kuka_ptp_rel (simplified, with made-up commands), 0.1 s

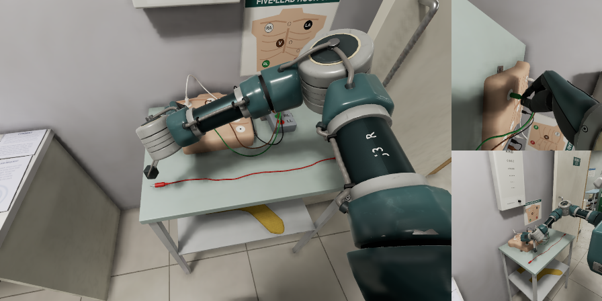R joints 99 14 -115 103 34 -84 48, 601 6 93, 46 -64 -61, 80 59 -2, 0, tips 15 41 125, 17 55 126, 6 44 65, -10 40 58, -21 39 53. Torso joints 611. Base. Head -10 50. Camera 130 -15 528, 63 -11 -77, -17 -99 0

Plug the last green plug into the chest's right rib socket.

PTP_REL {A1 -0.23, A2 -0.09, A3 -0.10, A4 -0.17, A5 -0.20, A6 0.07, A7 0.09}
SET_thumb({thumb_x 0.1, thumb_y 2.0, thumb_z -1.0})
SET_index({index_x 0.1, index_y -3.0, index_z -2.0})
SET_middle({middle_x 0.0, middle_y 1.0, middle_z 0.1})
